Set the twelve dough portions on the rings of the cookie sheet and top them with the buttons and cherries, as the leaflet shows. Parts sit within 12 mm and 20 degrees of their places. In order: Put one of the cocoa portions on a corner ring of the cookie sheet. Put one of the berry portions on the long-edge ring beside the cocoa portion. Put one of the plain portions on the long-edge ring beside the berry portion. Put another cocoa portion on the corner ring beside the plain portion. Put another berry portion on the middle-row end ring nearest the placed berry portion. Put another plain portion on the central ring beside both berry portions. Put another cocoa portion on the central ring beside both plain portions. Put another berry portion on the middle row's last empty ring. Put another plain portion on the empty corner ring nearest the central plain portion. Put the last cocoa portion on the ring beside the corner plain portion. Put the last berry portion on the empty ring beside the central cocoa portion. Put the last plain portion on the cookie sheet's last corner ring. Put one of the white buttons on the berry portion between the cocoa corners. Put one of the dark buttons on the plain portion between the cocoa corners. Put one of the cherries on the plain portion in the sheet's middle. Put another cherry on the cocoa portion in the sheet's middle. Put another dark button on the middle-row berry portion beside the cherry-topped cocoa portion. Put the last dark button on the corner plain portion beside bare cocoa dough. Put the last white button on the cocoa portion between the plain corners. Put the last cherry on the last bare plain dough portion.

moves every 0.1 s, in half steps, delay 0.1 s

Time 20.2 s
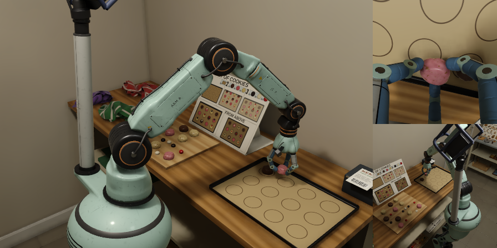C526 R589683524499600501454499589037t500474646i523513645m477513645e523568505

R509548491
R500528500
hold
hold
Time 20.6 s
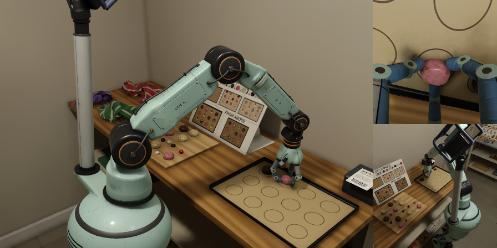C526 R590689523500600500454500589036t500474645i523513645m476513645e526571505

Rt500503499i497498499m504497499
Rt500499500i500500501m501500500
Rt500498500i502501500m498501500
R500500500t500496500i504502500m496502500
R500488500t500489500i510506500m491505500
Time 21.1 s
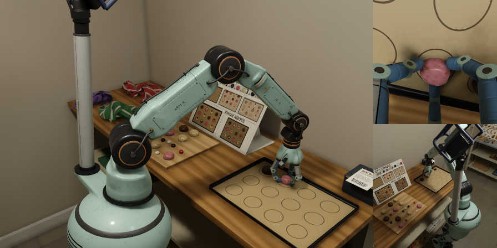C526 R590690523500600500454500589040t500472645i524513646m475514646e526571505

R498472504t500488501i511507501m489507501
R486448513t500491501i508505501m493505501
R473432529
R453444552
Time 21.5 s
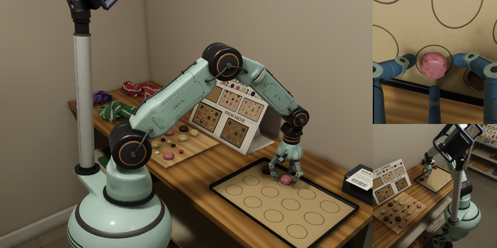C526 R588681525500600500454500589063t500461646i534519646m465520647e521565506

R439470569
R430488578
R427496579
R426498580
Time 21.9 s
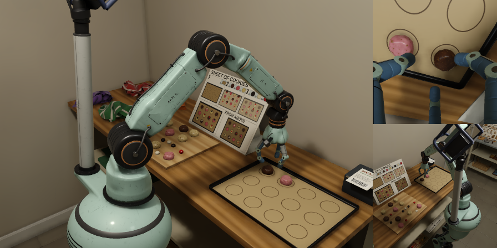C526 R575675540500600500454500589064t500460646i535520646m465520647e511559512

R429498580
R429500580
R429500580
R429500580
